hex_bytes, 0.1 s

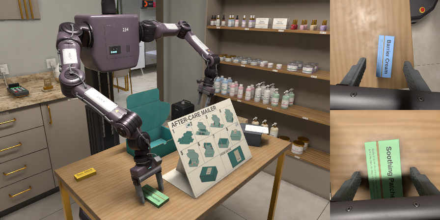R -52 637 793, 21 96 -19, -68 0 -73, 89. L 236 554 1547, -24 96 -16, -54 0 84, 67. Base. Camera 1454, 0 36 93, 100 0 0

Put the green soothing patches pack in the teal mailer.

7FB8017FD7FD7F97FE8EE800800800800800800649800800800
